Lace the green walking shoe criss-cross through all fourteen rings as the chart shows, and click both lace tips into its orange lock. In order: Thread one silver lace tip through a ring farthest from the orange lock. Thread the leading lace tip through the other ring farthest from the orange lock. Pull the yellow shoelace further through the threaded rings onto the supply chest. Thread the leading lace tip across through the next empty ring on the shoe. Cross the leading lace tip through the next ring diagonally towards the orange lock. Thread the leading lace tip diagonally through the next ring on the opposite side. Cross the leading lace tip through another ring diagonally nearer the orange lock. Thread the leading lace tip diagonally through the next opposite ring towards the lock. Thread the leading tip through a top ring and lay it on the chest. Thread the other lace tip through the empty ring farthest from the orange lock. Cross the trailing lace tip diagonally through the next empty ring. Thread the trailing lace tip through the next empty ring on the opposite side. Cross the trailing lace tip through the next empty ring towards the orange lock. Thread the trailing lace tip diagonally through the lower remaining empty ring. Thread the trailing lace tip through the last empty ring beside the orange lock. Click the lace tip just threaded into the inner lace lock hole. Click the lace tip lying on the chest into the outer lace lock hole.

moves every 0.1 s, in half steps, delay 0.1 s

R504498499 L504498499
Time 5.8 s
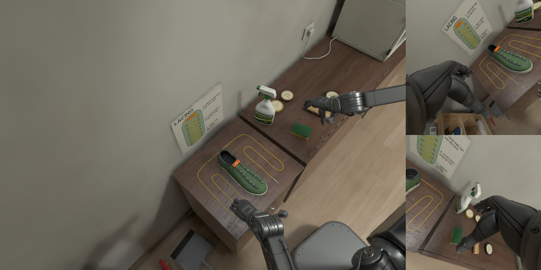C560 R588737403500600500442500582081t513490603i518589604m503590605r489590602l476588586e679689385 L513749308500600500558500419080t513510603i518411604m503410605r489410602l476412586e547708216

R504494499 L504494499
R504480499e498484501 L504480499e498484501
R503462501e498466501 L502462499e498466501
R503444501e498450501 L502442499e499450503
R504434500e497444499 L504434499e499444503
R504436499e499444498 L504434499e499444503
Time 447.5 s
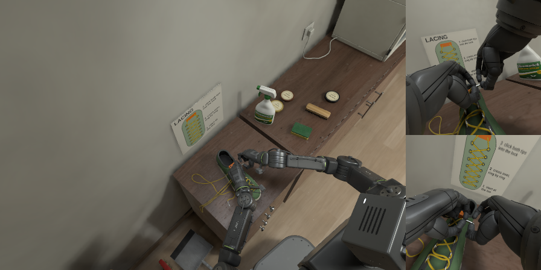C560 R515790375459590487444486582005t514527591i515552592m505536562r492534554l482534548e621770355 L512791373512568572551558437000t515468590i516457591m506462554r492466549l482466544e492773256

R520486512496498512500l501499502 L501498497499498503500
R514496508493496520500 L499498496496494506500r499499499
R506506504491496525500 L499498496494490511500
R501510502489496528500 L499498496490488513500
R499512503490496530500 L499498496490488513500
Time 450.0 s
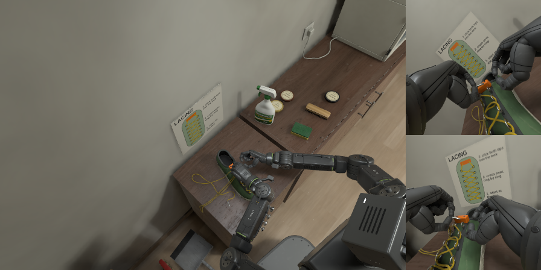C560 R515795378417543464449469580005t514527591i515552592m505536562r492534555l482533550e633769356 L506791370457579543550560438000t515468590i516457591m506462554r491465548l482466544e502776268

L497498497491488514500e533512513
L498498494491488514500
L498502494490488513500e534512510
L498512494492490512500
L499520496495492509500e531514503
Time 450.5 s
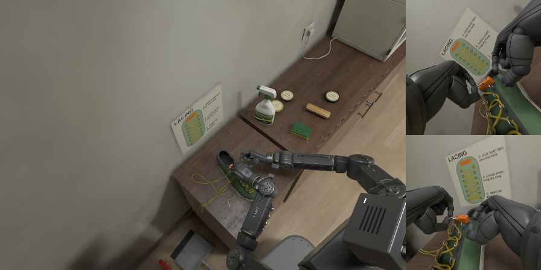C560 R515795378417543464449469580005t514527591i515552592m505536562r492534555l482533550e633769356 L505792369446578533549561438000t515468590i516457591m506462554r491465548l482466544e508778270

L499520496
hold
hold
hold
hold
hold
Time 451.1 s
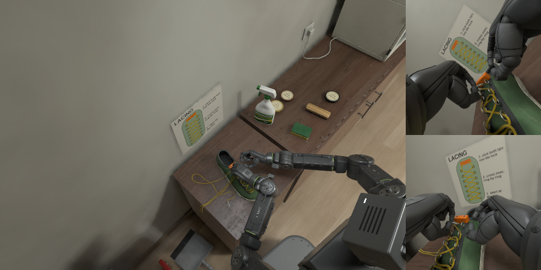C560 R515795378417543464449469580005t514527591i515552592m505536562r492534555l482533550e633769356 L505794369444577531549561438000t515468590i516457591m506462554r491465548l482466544e511779270

hold
hold
R499498496 L499498498
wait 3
L501498497504500499500
R499498498501502502500 L501500497505502496500e510508492
L501500497509502494500e514512486
R500500496503502503500 L500502496508504493500
L499500496510504494500e509510486
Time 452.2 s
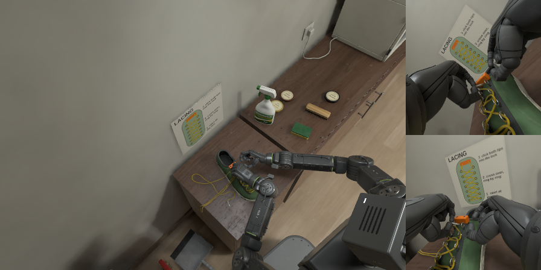C560 R515795378417543465450469581005t514527591i515552592m505536562r492534555l482533550e633770355 L505794369446577534550562440000t515468590i516457591m506462554r491465548l482466544e513781269

R500500496504502505500 L499502496510504494500
R499500496504502505500 L499502498510502494500
R499502496504502505500 L500502500510502494500
R499502496504502505500 L503502501509504494500
R499500496504502505500 L503504503507506497500
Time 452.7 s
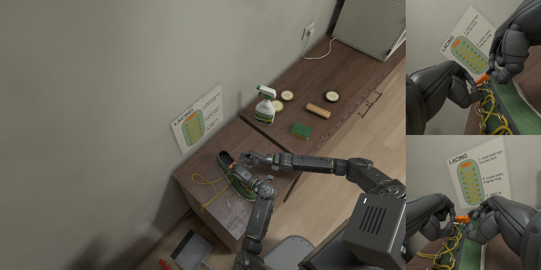C560 R514796377415541467452465580005t514527591i515552592m505536562r492534555l482533550e633771353 L505795369450577540552563442000t515468590i516457591m506462554r491465548l482466544e513782266

R499500496506502504500 L503502503506508500500
R499500496507502506500 L503502503506510500500
R500500496505502507500 L501502504506510500500
R500502496505504507500 L501502502506512500500
R500502496504504505500 L501502502507512502500
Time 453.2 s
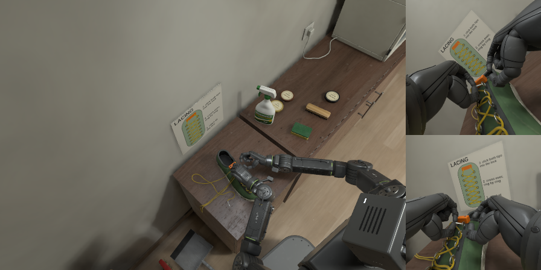C560 R514796377413539470454460580005t514527591i515552592m505536562r492534555l482533550e632773351 L506796371454575547548566442000t515468590i516457591m506462554r491465548l482466544e512782264

R499502496506502504500 L503502501507512502500
R498500494506502504500 L503502501507510502500
R498500494504502505500 L503502501507510502500
R500500496504502505500 L501502504507510502500
R500500496504502505500 L503502503507510502500
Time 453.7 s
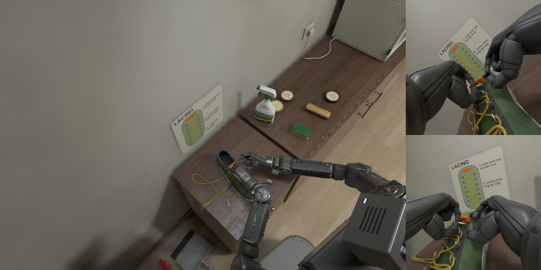C560 R514796377411537472457456579005t514527591i515552592m505536562r492534555l482533550e631775349 L506796372457572554543569442000t515468590i516457591m506462554r491465548l482466544e510782262

R501500497504502505500 L503502503506512500500
R499500498 L503502501506512500500
R499500498503502503500 L503502501507510502500
L503500501507510502500
L503500501
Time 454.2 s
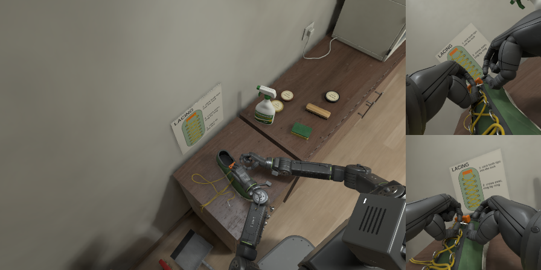C560 R514797377410536474459454579005t514527591i515552592m505536562r492534555l482533550e631776348 L507797373460570559539571442000t515468590i516457591m506462554r491465548l482466544e508781261

hold
hold
hold
R491502495501496502500
R482504492501494504500
R475506491
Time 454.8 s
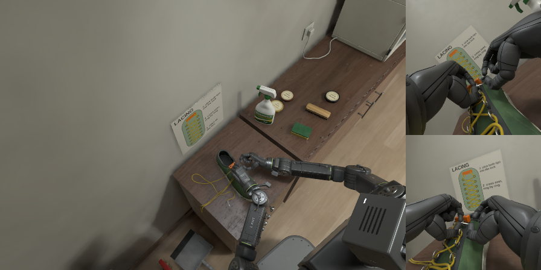C560 R513797377410535474459453578005t514527591i515552592m505536562r492534555l482533550e629776349 L507797373462569561538572442000t515468590i516457591m506462554r491465548l482466544e508781261

R474508489
R482504492500498500500
R491502493
Ri499500501
Rt500503499i499498501
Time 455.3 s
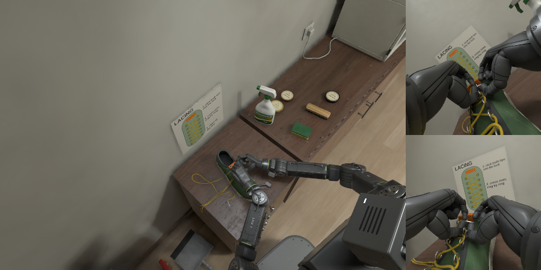C560 R509798376410534472458452577004t514527591i516552591m505536562r492534555l482533550e626775349 L507797373462569561538572442000t515468590i516456592m506462554r491465548l482466544e508781261

R496500495t500505499i500496501
hold
Rt500503500i500496501
Rt500502500i500496501
Rt500502500i500496501
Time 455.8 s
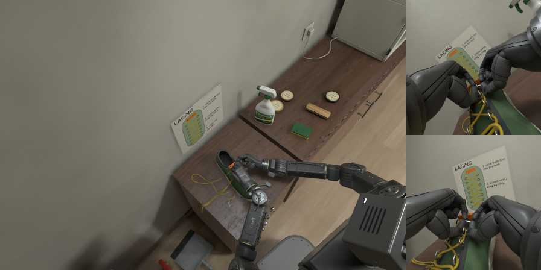C560 R509798376410534472458452577000t514531590i515548591m505536562r492534555l482533550e626775350 L507797373462569561538572442000t515468590i516456592m506462554r491465548l482466544e507781260

Rt500503500i500496500
Rt500503500i500496500
Rt500499500i500499500
Rt501502498i501498498m500501500r500500499l500500499 Lt500498499i500501499m500500501r500500501l500500501
Rt501503497i501497497m500500498r500500497l500500498 Lt500502500i500496500m500501504r500501504l500500503
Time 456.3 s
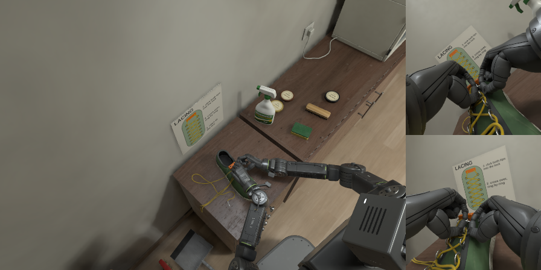C560 R509798375410534472458452577000t514533591i516545592m505536562r492534555l482533550e626775349 L507797373462569561538572442000t515468590i516456592m506462554r491465548l482466544e507781260

Rt501504498m500500497 Lt500505500i499492500m499501506r501502504l501502504
Ri500497499l501500498 Li499492500m500501504r500501505l500502505
Rm500500497r500500498l501500498 Li499493500m500500504r500500504l500501503
Rr500500498 Li500498500m500500503
Rm500500497r500500498l500500498 Lm500500502l500500501
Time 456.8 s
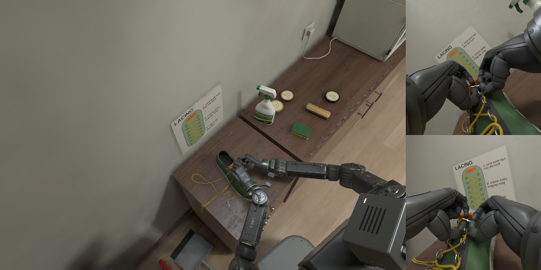C560 R509798375410534472458452577000t514533590i516545591m505536558r492534552l483533547e626775349 L507797373462569561538572442004t515473590i515447591m506463561r492466555l482467549e508781261

L500498496
R499498498505500496500m500500498r500501498 L505490490503500501500
R502498499510500492500 L506482483505500502500
R503496501518500485500 L505478481509500505500
R503496503522498479500m500501499r499501499l500501499 L503480481512500508500
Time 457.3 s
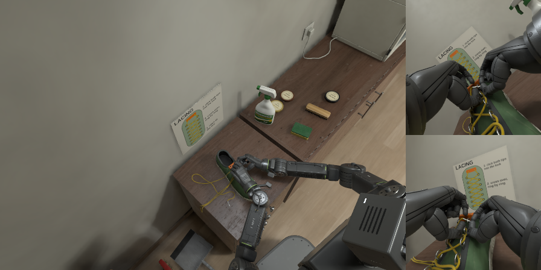C560 R509798376411538473456451576000t514533590i516545591m505536555r492534550l482533545e626775349 L508795372461568562537573443005t515473590i515448591m506463562r492466555l482467550e507782259

R505494502527498475500 L500484485515500511500
R506494504528498474500 L500486485515500511500
R506494504528498474500 L501488487515500511500e494500491
R504492505528498472500 L501488487514500509500
R503492503526500473500
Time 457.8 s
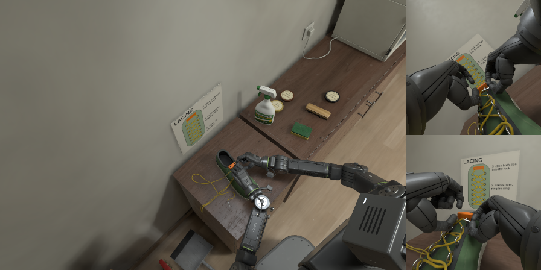C560 R510798377420557480446447566000t515533590i516545591m505537554r491535549l482534544e628775350 L508792369457559568532581451005t515473590i515448591m506463562r492466555l482467550e507782256

R503490503526500473500 L500494494506500504500
R503490501525500471500
R503490501526500473500
R504490505521500477500
R504490509515500483500
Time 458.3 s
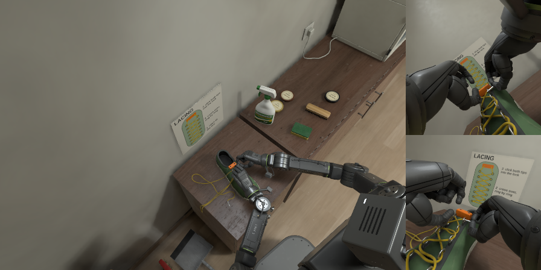C560 R511797378433574492436448556000t515533590i516545591m505537554r491535549l482534544e627775350 L508791368455555570530583454005t515473590i515448591m506463562r492466555l482467550e506782256

R503492507509500490500
hold
hold
R502498499
hold
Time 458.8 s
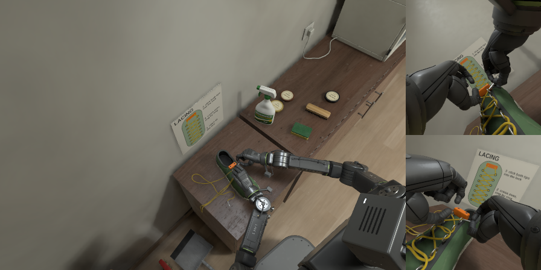C560 R512796379438578496433449554000t515533590i516545591m505537554r491535549l482534544e627774351 L508791368455555570530583454005t515473590i515448591m506463562r492466555l482467550e506782256

hold
R501498504499500498500 L500482500
R504496509 L498468501501502497500
R504494516 L495468504504508488500
R507494517497502499500 L493480509505514481500
R506492515497504497500 L490494513507518474500
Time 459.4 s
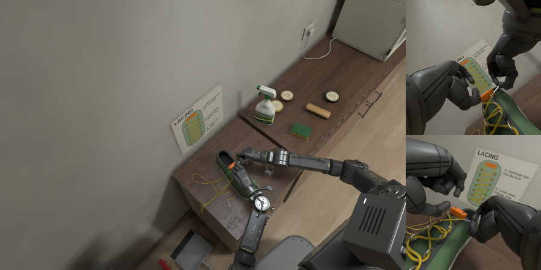C560 R512796381438578495432450554000t515533590i516545591m505537554r491535549l482534544e627773352 L508787369459556572532583454005t515473590i515448591m506463562r492466555l482467550e506782256

R509490512494510496500 L491502514508520471500
R512486508491516493500 L491506514507520469500
R514486503486524491500 L491506514507522469500
R516484502483530489500 L491506514507522469500
R518484502482532488500 L488506513507520469500e480488499
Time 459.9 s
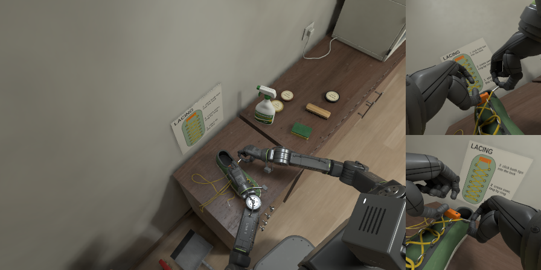C560 R515794384442581496437458565000t515533590i516545591m505537554r491535549l482534544e627775350 L506788373484559579542577452005t515473590i515448591m506463562r492466555l482467550e501780255

R515486500483530489500 L490506513507518474500e484490502
R513488501488524492500 L493504509506514478500e488492503
R509492501491516495500
R506494500
hold
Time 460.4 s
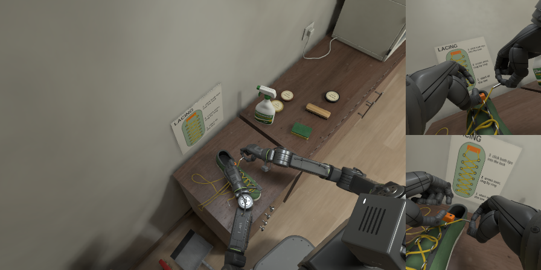C560 R517792384445584498446467577000t515533590i516545591m505537554r491535549l482534544e625778346 L505789375499557582548572450005t515473590i515448591m506463562r492466555l482467550e499778255

hold
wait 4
L517502506500502500500
L531504514
L546508523502504499500
L548512529
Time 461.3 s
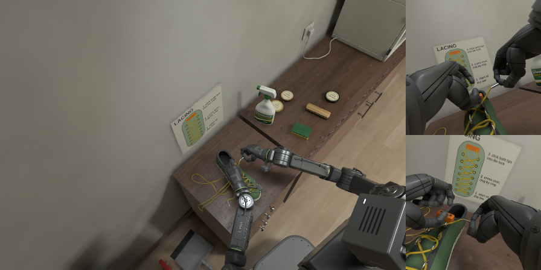C560 R517792384446584498446467578000t515533590i516545591m505537554r491535549l482534544e625778346 L508790377500557582548572450005t515473590i515448591m506463562r492466555l482467550e501779257

L535516529
L521516526499502498500
L509510518
hold
hold
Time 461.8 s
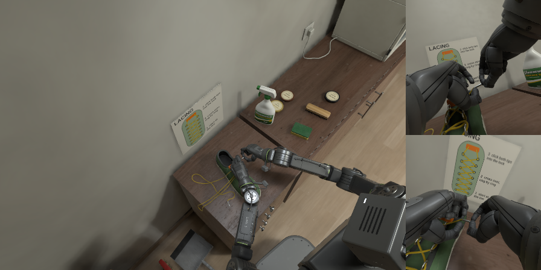C560 R517792384446584498446467578000t515533590i516545591m505537554r491535549l482534544e625778346 L514793382502557582548572450005t515473590i515448591m506463562r492466555l482467550e506780261

Lt500498500i500502500
Lt500495500i500505500
hold
Li500505500
Lt500498500i501505500
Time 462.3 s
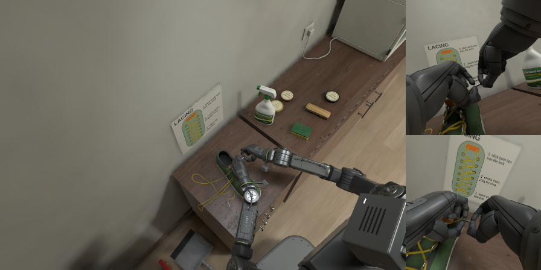C560 R517792384446584498446467578000t515533590i516545591m505537554r491535549l482534544e625778346 L514793382502557582548572449000t515469590i515452592m506463562r492466555l482467550e506780261

Lt500498500i501505500
Lt500497501
Lt500499500i500501500
Lt500499498i500502498
Lt501497497i501505497m500500497r500500497l501500498
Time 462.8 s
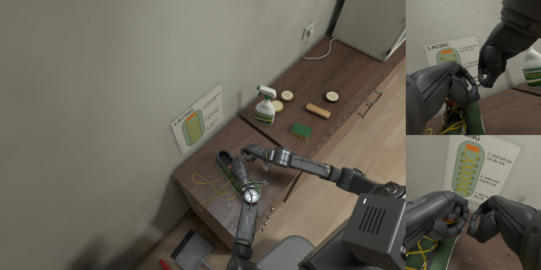C560 R517792384446584498446467578000t515533590i516545591m505537554r491535549l482534544e625778346 L513793382502557582548572449000t514468591i516456592m506463562r492466555l482467550e506780261

Ri500498499 Li501504497
Rt500501500i500499500 Lt501496498i501505498
Rt500499500i500501500 Lm500500497r500500498l501500498
Rt500498500i500502500 Lr500500498
Rt500498500i500503500 Lm500500497r500500498l500500498
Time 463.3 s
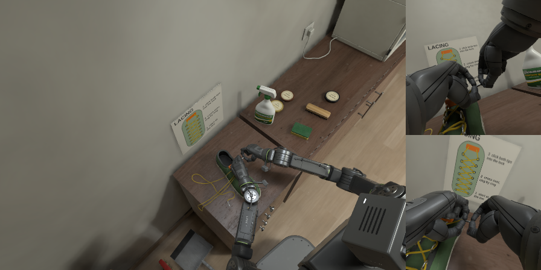C560 R517792384446584498446467578000t514532591i516545591m505537554r491535549l482534544e625778346 L513793382502557582548572449000t515468590i516456592m506463558r492466552l483467547e506780261

Rt500497500i499503500
Rt500496500i499504500 Li500504497m500500498r500500498l500499498
Ri499504500m500499504r500500502l500500501
Rm500498504r500500503
Rm500499506r500500503l500499504
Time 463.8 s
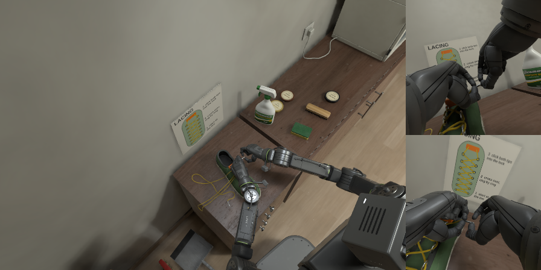C560 R517792384446584498446467578004t514528591i515551591m505536557r491535550l482534545e625778346 L514793382502557582548572449000t515468590i516456592m506463555r492466550l482466545e506780261

Rr500500503 Lm500499499r500499499l500499499
Rm500501503l501499503
Rr500500502l501499502
Rm500501502l501500501
Rr500500501l500500501
hold
Rr500499501l500500501
R508492499
R523480504e523488515
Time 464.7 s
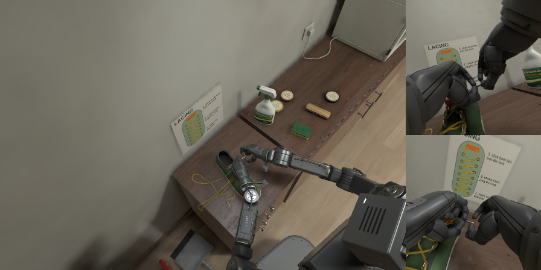C560 R517792384446584498446467578005t514527591i515552592m505537562r491534555l482533550e625778346 L513793382502557582548572449000t515468590i516456592m506462554r492465549l482466544e506780261

R542468503495498504500 L499488498503498501500
R558456499491498510500 L497470497507494502500
R564452492488496513500 L495446493510490505500e494498502
R560452489487496516500 L493422492513488506500e491496504
R546462491490496513500 L491400495516488507500e484490508
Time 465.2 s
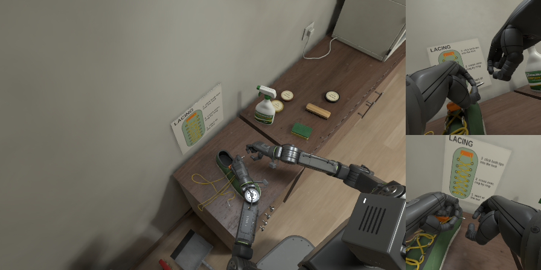C560 R526785384442581493447468579005t514527591i515552592m505537562r491534555l482533550e636775348 L513788382498554584549574454000t515468590i516456592m506462554r492465549l482466544e505780261

R527476492492498507500 L493384498514492508500e479482517
L497372503512498508500e468472523
L501364508510504509500e459462531
L504356511508510510500e451452539
L507354512506512510500e448444544
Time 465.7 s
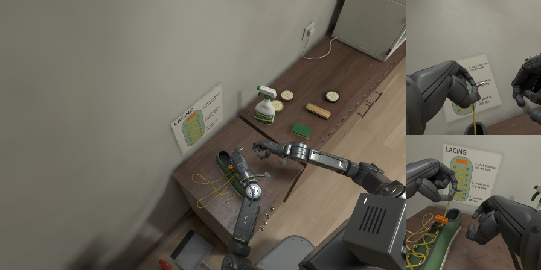C560 R531781383438578489448469580005t514527591i515552592m505537562r491534555l482533550e640774348 L512763383493547588546580461000t515468590i516456592m506462554r492465549l482466544e499774266

L509352512506512510500e447436546
L509352512506512510500e449428550
L509352512506512510500e452422549
L508352510506512510500e457418549
L507352506506510510500e461414548
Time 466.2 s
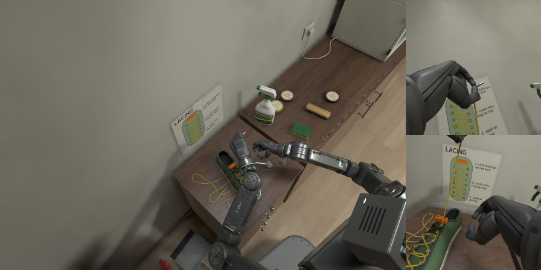C560 R531781383438578489448469579005t514527591i515552592m505537562r491534555l482533550e640774348 L513734386497543590537585461000t515468590i516456592m506462554r492465549l482466544e489760276

R501500497 L506352504507508508500e466414545
L504352500507506508500e472414543
L503352497509504507500e477414541
L504350494509502507500e480410538
L503350492511502506500e486410536
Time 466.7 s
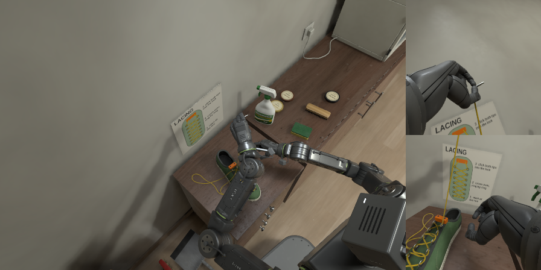C560 R531781383438578489448469579005t514527591i515552592m505537562r491534555l482533550e640774348 L514704387499538592530588464000t515468590i516456592m506462554r492465549l482466544e483743284

L503352490511500506500e492410533
L502352489510500505500e495410530
L500356489510500505500e498408527
L503360490510500505500
L501370491510500505500
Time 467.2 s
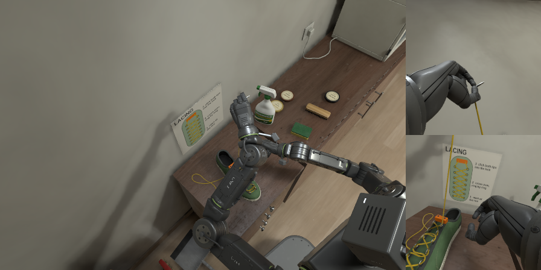C560 R531781383438578489448469579005t514527591i515552592m505537562r491534555l482533550e640774348 L514675387498532595527592470000t515468590i516456592m506462554r492465549l482466544e482724290

L501380491510500505500
L503392490509500505500
L501402491508498503500
L501412491508498503500e509438507
L502418493e511442506
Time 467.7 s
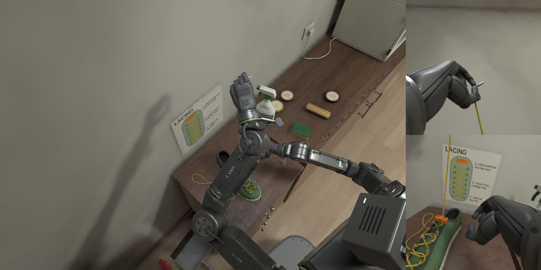C560 R531781383438578489448469579005t514527591i515552592m505537562r491534555l482533550e640774348 L514652386497526596524594475000t515468590i516456592m506462554r492465549l482466544e484710294

L502424493505500502500e510448503
L502430493505500502500
L500446494
L500466494
L500484494503500501500
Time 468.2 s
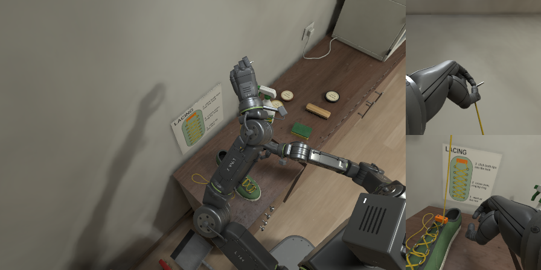C560 R531781383438578489448469579005t514527591i515552592m505537562r491534555l482533550e640774348 L514638385496523597523595478000t515468590i516456592m506462554r492465549l482466544e486701294

L500494496
hold
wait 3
L500500494
hold
hold
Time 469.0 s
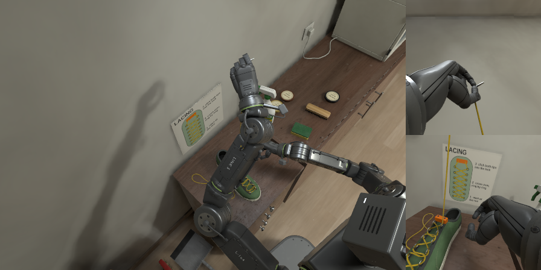C560 R531781383438578489448469579005t514527591i515552592m505537562r491534555l482533550e640774348 L514637385496522597522595479000t515468590i516456592m506462554r492465549l482466544e486701294

hold
hold
R518498497500500496500 L503518501498504501500
R537496496499500492500 L505542507497508499500
R558496494497498488500 L507578517496514500500
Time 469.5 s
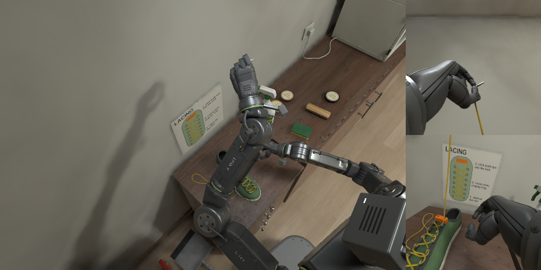C560 R532781383439579489447470580005t514527591i515552592m505537562r491534555l482533550e642773349 L514639385497523597522595478000t515468590i516456592m506462554r492465549l482466544e486703294

R571496494496498484500 L509606524494520500500e484572491
R579496493495498483500 L512628530494524500500e482582486
R581496492495498481500 L512638532492526501500e485586484
R574496491495498483500 L512642532491528499500e489586483
R564496492496498484500 L514642531491528499500e496584484
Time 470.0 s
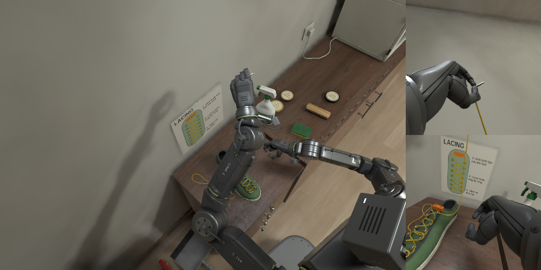C560 R547781382448584487444478580005t514527591i515552592m505537562r491534555l482533550e655766351 L517661391511527596518594472000t515468590i516457592m506462554r492465549l482466544e483719292

R543498494 L514644531491528499500e497576482
R524498495 L512644532491528499500
L512644532492528501500
L511644532494528500500
L510644531494526500500
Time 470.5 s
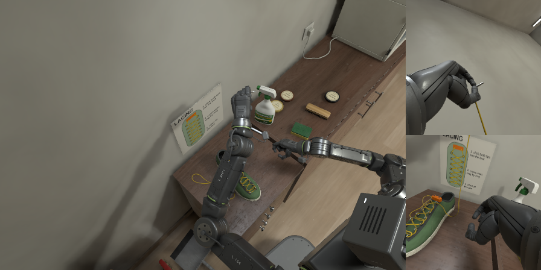C560 R554781381453587485442482580005t514527591i515552592m505537562r491534555l482533550e660762351 L520691398529532590512592463000t515468590i516457592m506462554r492465549l482466544e483734289

L508644527493524498500
L501644519494522500500
L492646507497518499500
L480644493
L471644481504506500500
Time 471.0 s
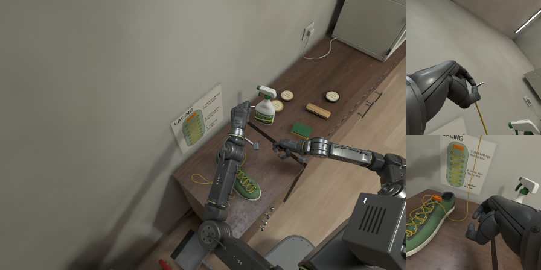C560 R554781381453587485442482580005t514527591i515552592m505537562r491534555l482533550e660762351 L521720403542535583506591459000t515468590i516457592m506462554r492465549l482466544e486745286

L463642471506500500500
L459640467506498500500
L458640463506498500500
L458638463510498503500
L459634462511500511500
